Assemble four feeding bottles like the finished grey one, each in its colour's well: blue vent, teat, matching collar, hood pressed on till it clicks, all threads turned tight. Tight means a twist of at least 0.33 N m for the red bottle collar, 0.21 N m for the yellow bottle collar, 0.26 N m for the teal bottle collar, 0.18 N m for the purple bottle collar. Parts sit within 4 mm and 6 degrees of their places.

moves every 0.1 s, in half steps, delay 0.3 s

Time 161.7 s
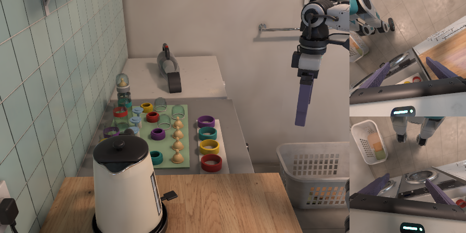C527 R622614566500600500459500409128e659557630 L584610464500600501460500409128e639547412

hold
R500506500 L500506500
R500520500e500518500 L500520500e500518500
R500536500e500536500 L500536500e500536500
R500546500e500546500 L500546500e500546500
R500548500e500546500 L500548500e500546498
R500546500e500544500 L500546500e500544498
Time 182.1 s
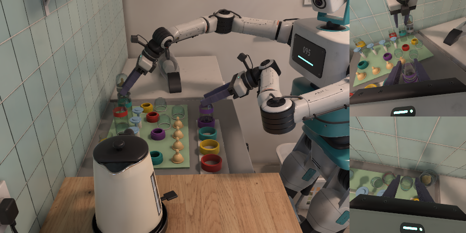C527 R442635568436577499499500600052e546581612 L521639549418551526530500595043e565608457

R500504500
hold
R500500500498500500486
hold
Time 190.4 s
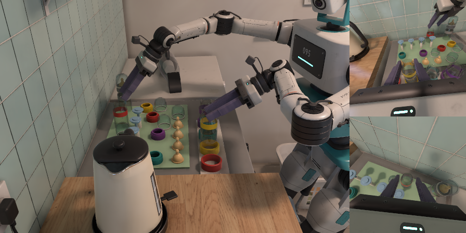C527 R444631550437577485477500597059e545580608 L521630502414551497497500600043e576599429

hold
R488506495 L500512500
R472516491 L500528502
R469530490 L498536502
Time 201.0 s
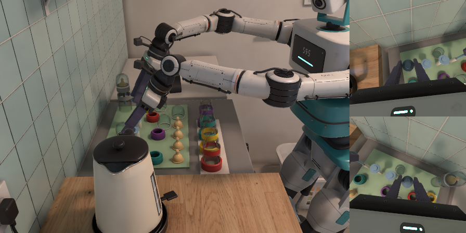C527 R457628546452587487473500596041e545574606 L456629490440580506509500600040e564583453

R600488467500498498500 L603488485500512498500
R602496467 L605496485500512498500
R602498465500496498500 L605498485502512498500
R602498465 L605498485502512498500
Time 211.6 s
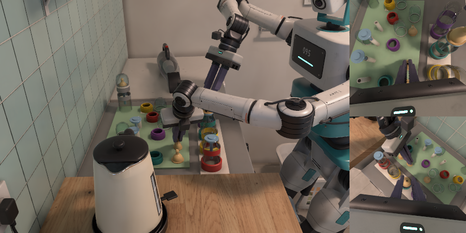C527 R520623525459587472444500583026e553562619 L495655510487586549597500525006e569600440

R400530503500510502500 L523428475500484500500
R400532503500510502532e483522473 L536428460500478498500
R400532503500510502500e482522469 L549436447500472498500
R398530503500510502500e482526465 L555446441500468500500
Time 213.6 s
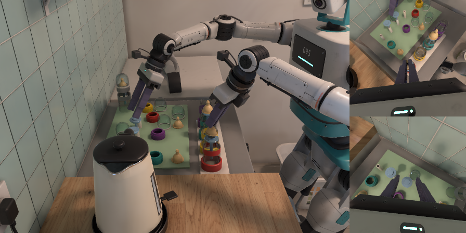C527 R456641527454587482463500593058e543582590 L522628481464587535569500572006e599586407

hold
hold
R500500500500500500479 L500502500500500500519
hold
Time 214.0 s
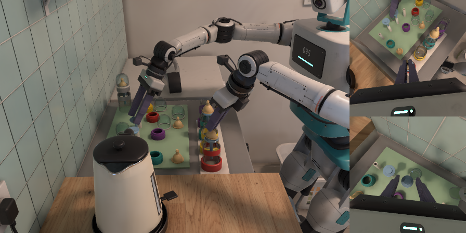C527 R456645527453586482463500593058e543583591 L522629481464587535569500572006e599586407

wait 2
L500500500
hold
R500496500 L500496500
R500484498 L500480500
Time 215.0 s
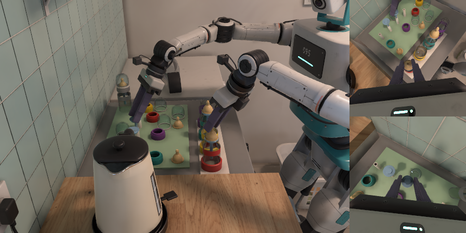C527 R456643527453586482463500593041e543582591 L521627481464587535569500573025e599585407

R532410508 L419540514496466494540
R561432519 L413556516496464494540
R587462526500498498500 L411558517496464494540
R600484531500496498500e525466591 L411558517496464492540
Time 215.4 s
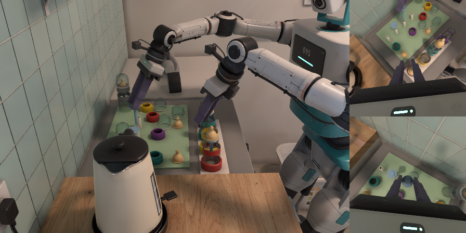C527 R457629528453586482463500593041e544576591 L512624483463589528559500581025e590582414

R604494533 L413558514496462492540
R606500533502498496500 L413558514496462494526
R606500533502496496500 L419560514498466494500
R606498533 L442556511498476496500
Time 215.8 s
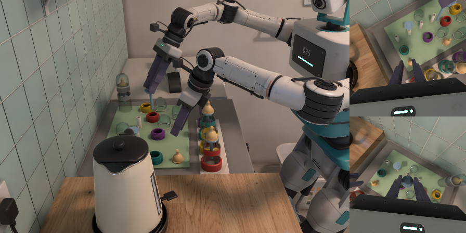C527 R474618533452586481462500592041e548566608 L493636487463592515536499593040e576584429

R606498533500498498500 L470550506498488500500
R606498531500498498500e535488554 L488528501500494502500
R602498529e534488546 L496510498500498502500
R583498526502498498500e526494535
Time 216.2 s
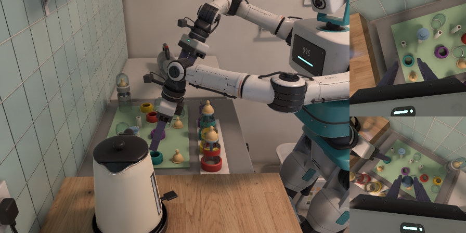C527 R497617540453586480460499592041e555563624 L477648490467594504512500599066e565588450

R559500519e519496527
R530502508
R510502501 L500502500
hold
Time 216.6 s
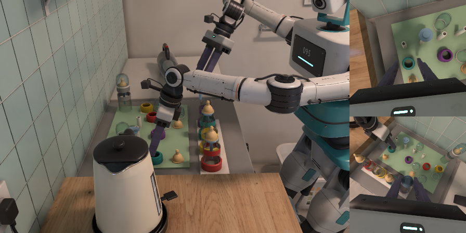C527 R518616546453586479459499591041e562561634 L475652490466594503510500599066e564590452

hold
R498518498
R496536498498498498500
R498550498
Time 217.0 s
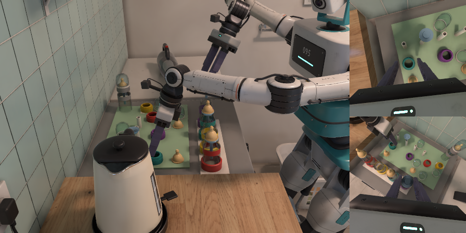C527 R522616547454586480458499591041e563561636 L475652490466594503510500599066e565590452

R500556502500500500500 L500502502
R500552500 L500516502
R500546500 L500532502
R500540500 L500540502
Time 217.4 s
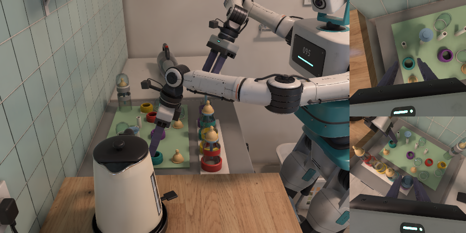C527 R522625547455587479458500591041e561566636 L475652490466594503510500599066e565590452

R500530500 L502538500
R500522500e498502498 L500528500
R500514500 L500520500
R500506500 L500510500
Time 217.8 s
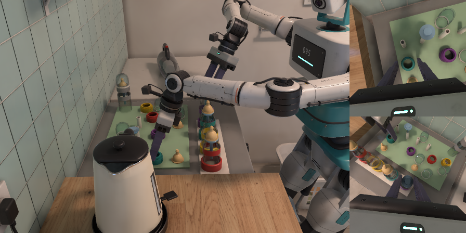C527 R522635547455587479458500591041e560569636 L475659490466594503510500599066e564594452

hold
hold
R500500500500500500517 L500500500500500500479
hold
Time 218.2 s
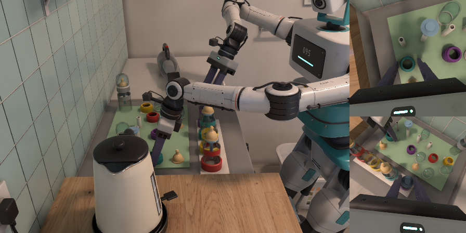C527 R522637547455587479458500591041e559569636 L475662490466594503510500599066e565595452

hold
hold
hold
hold
R500496500 L500498500
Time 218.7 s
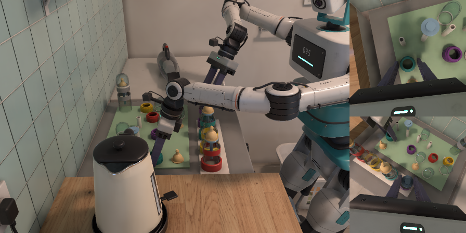C527 R522637547455587479458500591049e559569636 L475662490466594503510500599054e565595452

R500482500 L500484500500500500490
R498464500500498500500 L502466502
R494444498500490500500 L508446508
R488436497500482500500 L519432515500502498500
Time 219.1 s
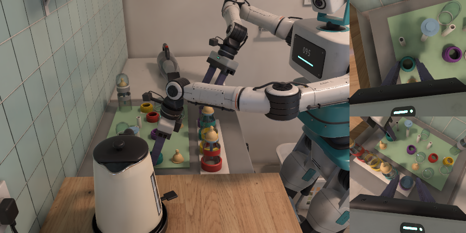C527 R522636547455587479458500591058e560569636 L475662490466594503510500599053e565595452

R480462497500474500500 L539426528500506498500
R474498497500468500500 L558430543500508500500e513452473
R472516495500464500500 L571438553500508500500e513458475
R472520497500462500500 L577446556500508498500e509464486
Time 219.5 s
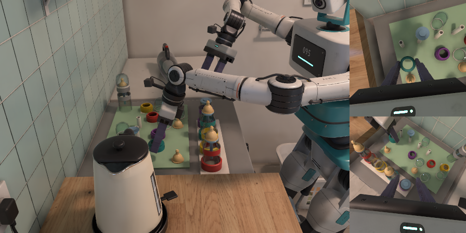C527 R519625547458587474447500585058e562567638 L480647494466594504512500599052e565587449

R474522497500464500500 L579450560502508498500e508468492
R474522497498464500462 L579452560500508498500
R474520497498464500500 L579452560500510498500
R474520497500464502500 L579452560500510498500
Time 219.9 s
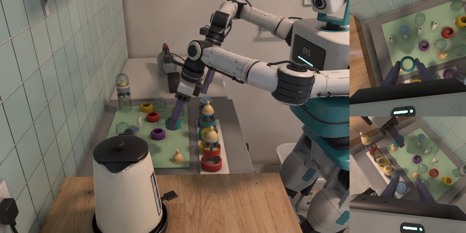C527 R513629546467587463426500567058e562573641 L496635506465594506518500598052e568579445

R474522497500462502500e490514493 L579452560500510498500
R476520497500462500500 L577456558502508498500
R476520499500464500500 L558482543500506498500
R476522497500464502500 L535508528500504498500
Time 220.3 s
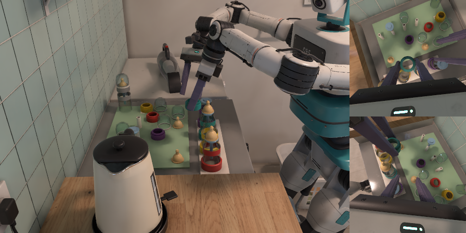C527 R507633545479587455410500543041e560578640 L513624519466594508525500597052e569572446

R474522499500464502500 L515514513
R474520499500464500500 L504506504
R474522499500464500500
R476526499500466502500
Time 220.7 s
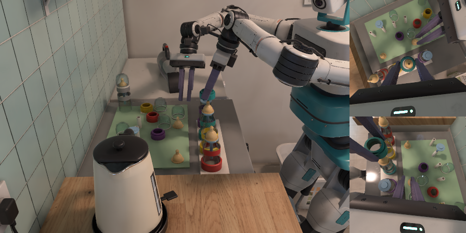C527 R502638545490587451402500520020e557581637 L522622525467594509528500596052e569570448

R484536501500476502500
R492540500500486502500
R496526500
R498510500
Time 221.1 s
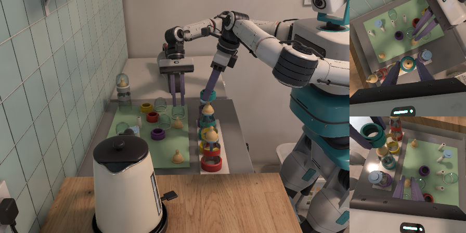C527 R497644545504586450400500493020e551587628 L522623526467594510528500596052e569570448

R500500500500500500500
hold
hold
R500500500 L500518500
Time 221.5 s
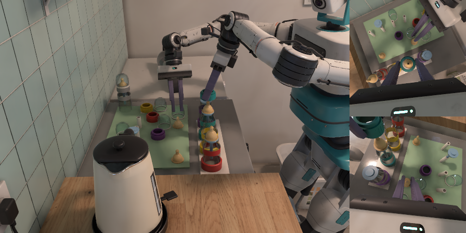C527 R496648545505587450400500490020e551589627 L522623526467594510528500596052e569570448

R500502500 L500538500500502500500
R498514500 L500548500
R498528500 L500548500
R498534500 L502544500
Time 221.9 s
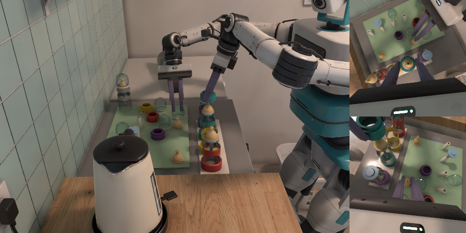C527 R496648545505586450400500490020e551589627 L522627526467594510528500596052e568572448

R500534500 L500534502
R500526500 L500524500
R500518500 L500516500
R500508500 L500508500
